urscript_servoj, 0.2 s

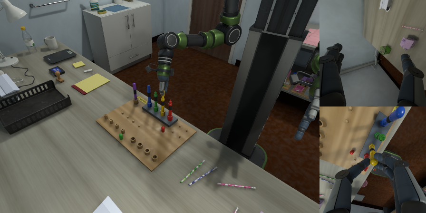R joints 26 -13 113 28 -75 126, 401 -332 190, -3 -6 -100, -90 -43 6, 8, tips 0 -13 145, 12 11 147, -12 12 146. L joints 0 -3 132 0 -110 0, 545 222 406, 86 0 -51, -51 0 -86, 126, tips 0 75 145, 12 -74 147, -12 -74 147. Torso joints 777. Base. Camera 1047 142 775, -60 -46 -65, -60 80 -1
servoj([0.4532, -0.2356, 1.9795, 0.4832, -1.3160, 2.2004]) # right
rq_move(240) # right
set_thumb([0.000, -0.013, 0.145]) # right
set_index([0.012, 0.011, 0.147]) # right
set_middle([-0.012, 0.012, 0.146]) # right
servoj([0.0047, -0.0477, 2.3070, 0.0012, -1.9232, -0.0026]) # left
rq_move(0) # left
set_thumb([0.000, 0.075, 0.145]) # left
set_index([0.012, -0.074, 0.147]) # left
set_middle([-0.012, -0.074, 0.147]) # left
set_torso([0.777])
set_base([0.000, 0.000, 0.0000])

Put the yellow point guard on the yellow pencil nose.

servoj([0.4550, -0.2362, 1.9612, 0.4864, -1.2993, 2.1896]) # right
rq_move(255) # right
set_thumb([0.000, -0.009, 0.144]) # right
set_index([0.012, 0.007, 0.146]) # right
set_middle([-0.012, 0.007, 0.144]) # right
